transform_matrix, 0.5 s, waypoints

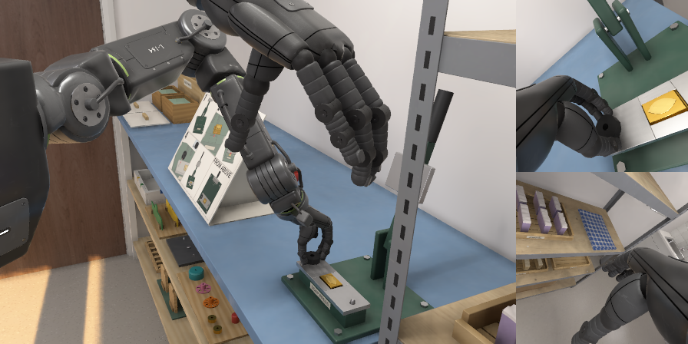R 470 74 432, 0 0 -100, 100 0 0, 81, tips 13 -10 103, 18 89 104, 3 90 105, -11 90 102, -24 88 86. L 334 523 66, 1 0 -100, -44 -90 0, 27, tips 12 -15 105, 21 -54 106, 6 -56 106, -8 -34 55, -18 -33 50. Base. Camera 582 -207 532, -42 83 -36, 89 46 1
right matrix: 0.002 1.000 -0.003 0.470 1.000 -0.002 -0.001 0.074 -0.001 -0.003 -1.000 0.432; gripper: 0.081; thumb: 0.013 -0.010 0.103; index: 0.018 0.089 0.104; middle: 0.003 0.090 0.105; ring: -0.011 0.090 0.102; little: -0.024 0.088 0.086
left matrix: 0.898 -0.441 0.007 0.334 -0.441 -0.898 -0.004 0.523 0.008 0.001 -1.000 0.066; gripper: 0.027; thumb: 0.012 -0.015 0.105; index: 0.021 -0.054 0.106; middle: 0.006 -0.056 0.106; ring: -0.008 -0.034 0.055; little: -0.018 -0.033 0.050
base: 0.000 0.000 0.000

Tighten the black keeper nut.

right matrix: 0.002 1.000 -0.002 0.469 1.000 -0.002 0.001 0.074 0.001 -0.002 -1.000 0.432
left matrix: 0.945 -0.327 -0.003 0.332 -0.327 -0.945 0.000 0.522 -0.002 0.001 -1.000 0.065; gripper: 0.008; thumb: 0.016 -0.051 0.092; index: 0.017 -0.035 0.099; middle: 0.005 -0.039 0.098; ring: -0.008 -0.034 0.051; little: -0.017 -0.033 0.047
